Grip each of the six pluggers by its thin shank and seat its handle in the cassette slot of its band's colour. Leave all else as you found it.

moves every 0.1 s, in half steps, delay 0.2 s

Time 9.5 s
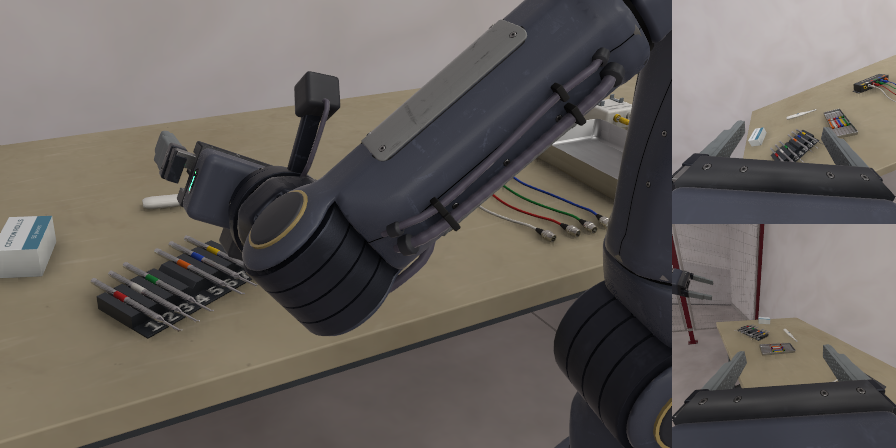C528 R591565462402513516513475596110e687509403 L480564396466515593588540525110e557504358

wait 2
R502500500 L495500503500498498500
L485502508501494496500
L474504513500492494500
L466508519499488490500
L455508526501484487500
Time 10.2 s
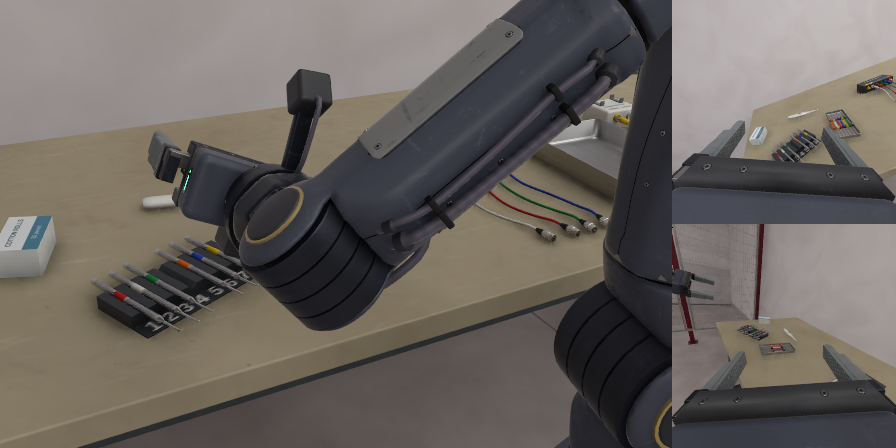C528 R592565462402513516513475596110e687509403 L476565398463516591588537529110e556505357

L450508529502480485500
L445510535503476481500
L444512539506474476500e485502498
L443512545507470471500e481502499
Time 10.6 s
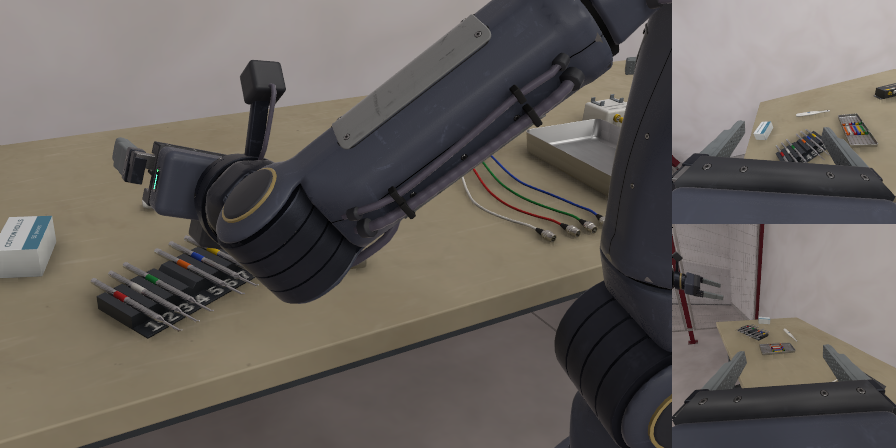C528 R592565462402513516513475596110e687509403 L465567405452520586587525542110e553505355

L446516547508468467500e481502497
L455518551511466462500e480504495
L464524553512466458500e480506493
L477528555511466456500e478506493
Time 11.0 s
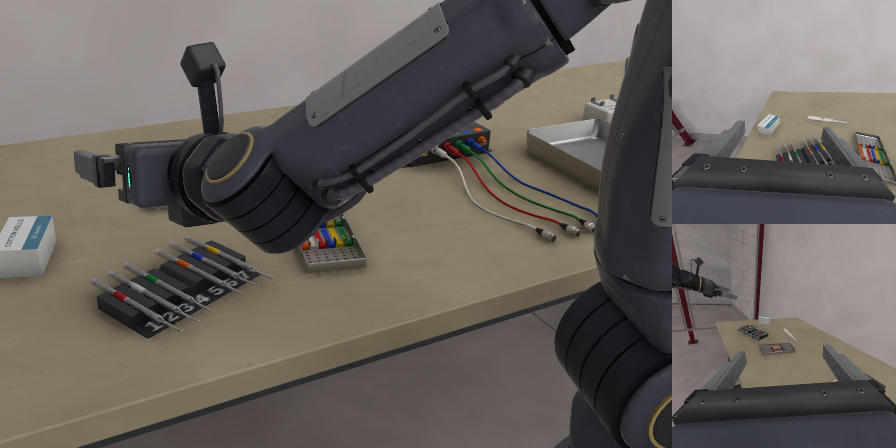C528 R592565462402513516513475596110e687509403 L455570413441526577580505560110e549506355

L492536556507466455500
L505542552501470456500
L518552547494478460500
L524560539483486465500
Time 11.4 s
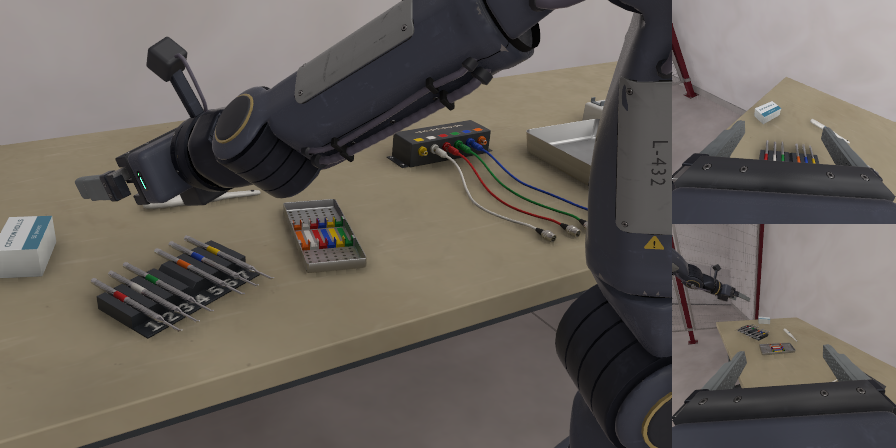C528 R592565462402513516513475596110e687510403 L453579426436545563559476577110e543507353

L530566529470496473500
L535566524464504478500
L540564519464508480500
L543556516464510482500
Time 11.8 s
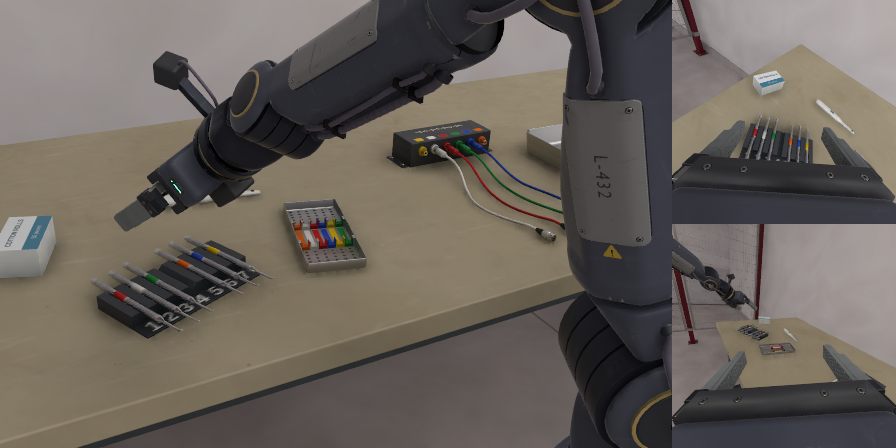C528 R592565462402513516513475596110e687510403 L458591432444565551553481583110e534510352

L544544509467510486500e455520501
L543536506472512487500
L537528501476510486500
L536522503479510489500
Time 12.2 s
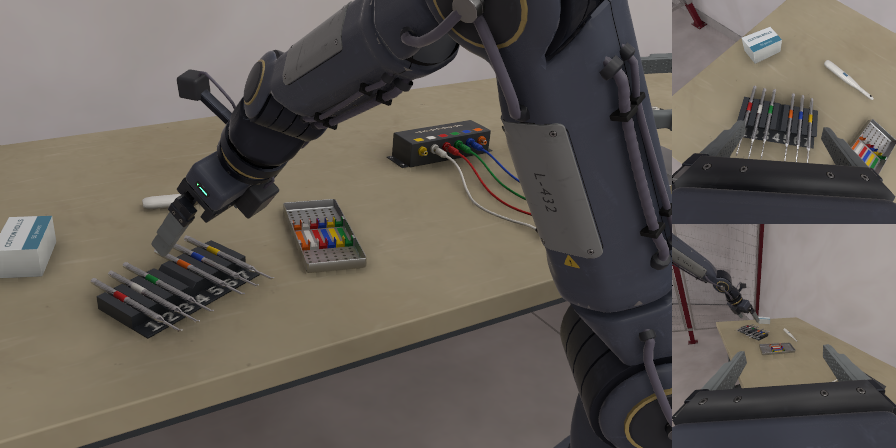C528 R591565462402513516513475596110e687509403 L467602435457583536558494581110e524514353

L529516501483508492500
L520510499488506493500
R501498498 L514504498493504496500
hold
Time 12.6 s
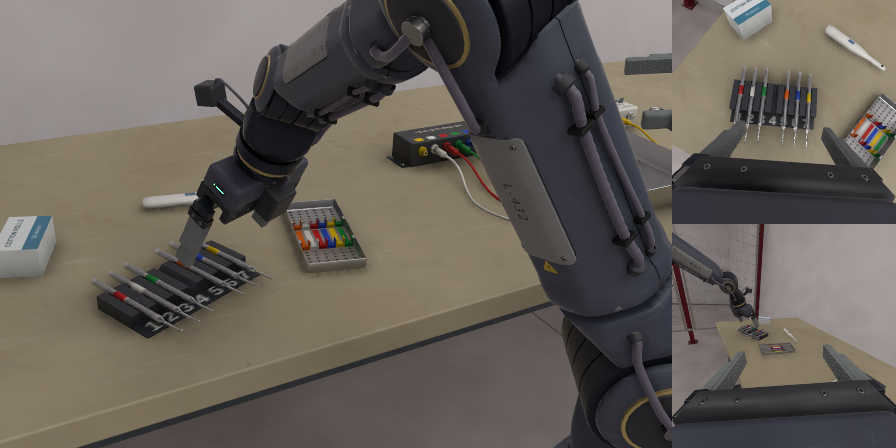C528 R591565462402513516513475596110e687509403 L472605435464589529562500578110e520517354

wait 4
L501498498
hold
hold
L501504498500500500460
L501510498500500500460
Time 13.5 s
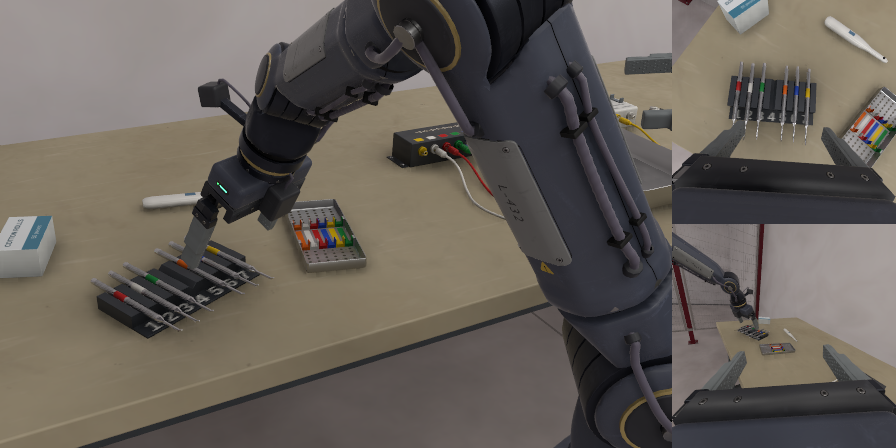C528 R591565462402513516512475596110e687509403 L473605435465589528563500578110e520517354

L501520498500500500460
L503526497
L503530497
L503528495500500500460
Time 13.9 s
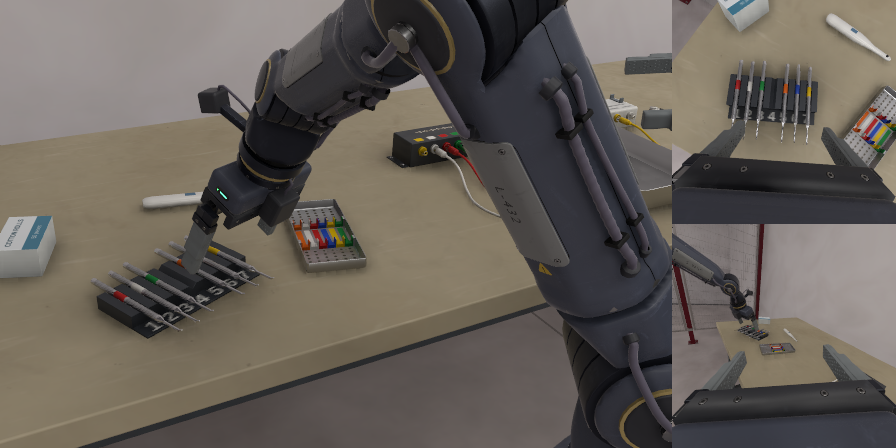C528 R591565462402513516512475596110e687509403 L473608435465589528563500578102e518518355

L501520498500500500460
L501516498500500500460
L501508498500500500465
hold
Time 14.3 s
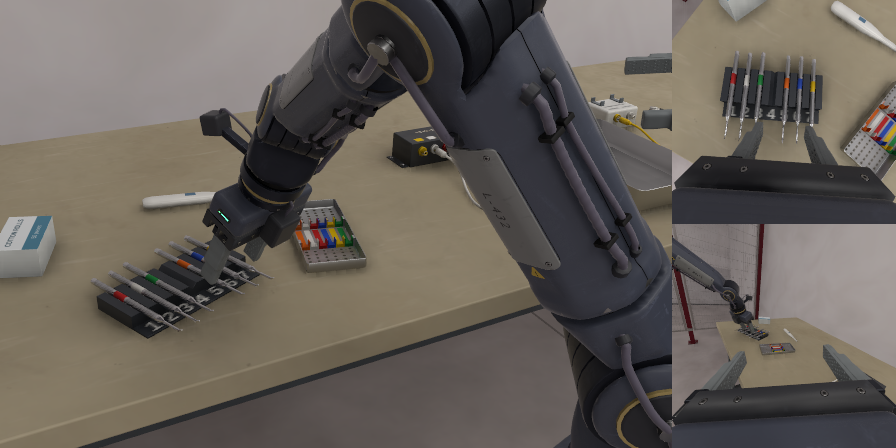C528 R591565462402513516512475596110e687509403 L473614434465589528563500578044e515519356

hold
hold
L502514500
L501528498
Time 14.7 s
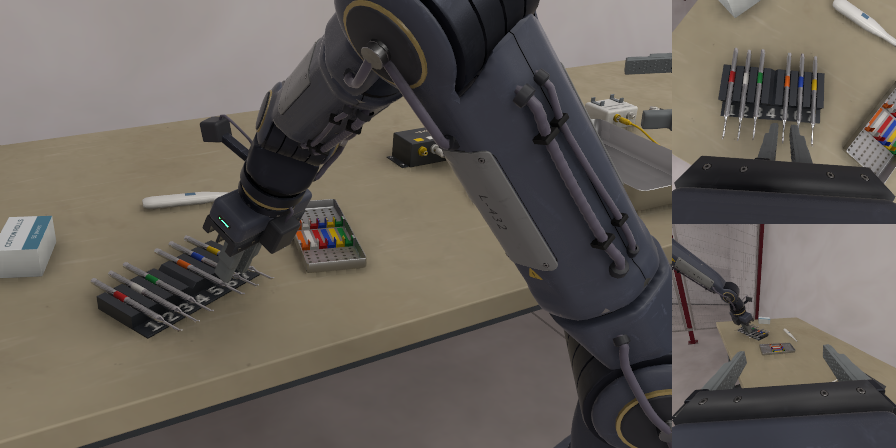C528 R591565462402513516512475596110e687509403 L473615434465589528563500578016e515519356

L501530498
L501518498
L502508500
L502502500
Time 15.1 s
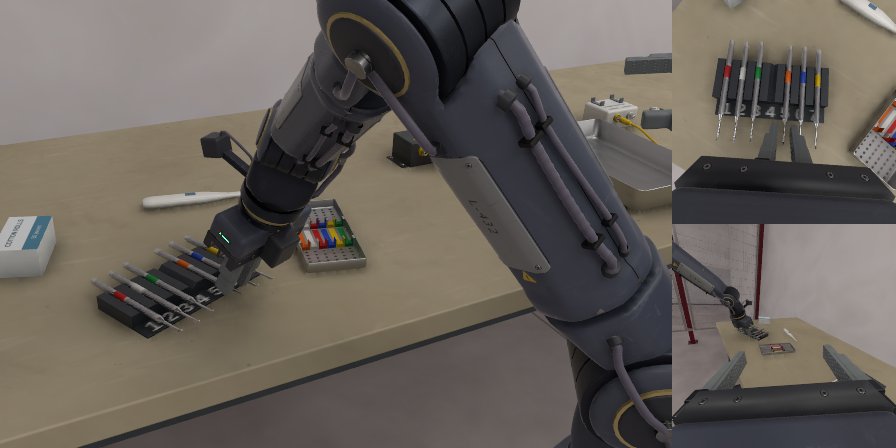C528 R591565462402513516512475596110e687509403 L473620434465589528563500578016e512521357

hold
L501498498500500500484
L501500498
hold
hold
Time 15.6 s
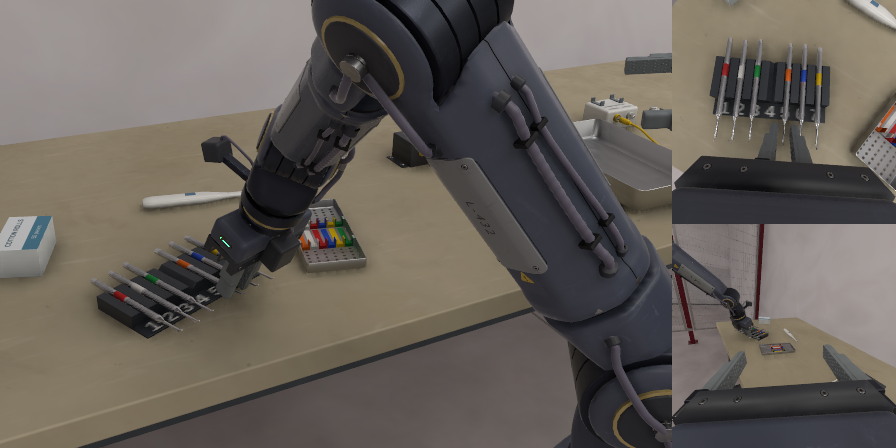C528 R591565462402513516512475596110e687509403 L473620434465589528563500578015e512522357

hold
hold
L502486500
L504472501500502500500e509494487
L513464511500514500500
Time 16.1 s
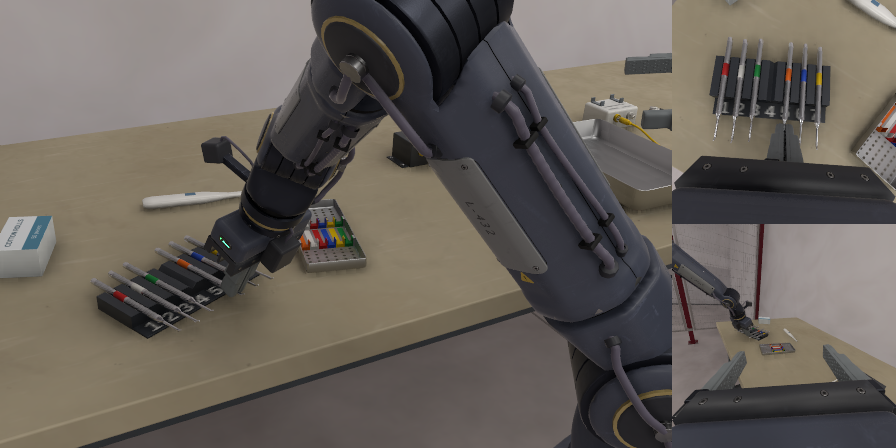C528 R591565462402513516512475596110e687509403 L473621434465589528563500578001e512521357

L524468523498528499500
L538478542495536497500
L548488552495538497500
L556494558495538497500
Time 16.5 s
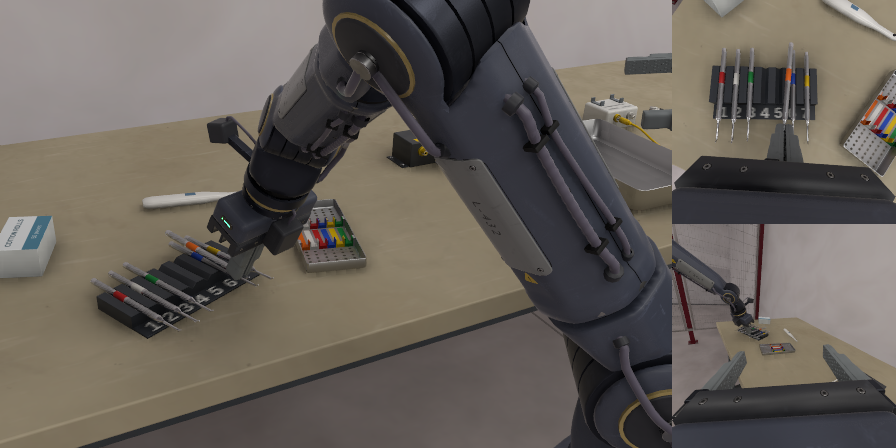C528 R591565462402513516512475596110e687510403 L477614438469590531572501569001e513521355

L559498559495538497500
L556502558497538497500
L553506555497538497500
L544508542497536497500
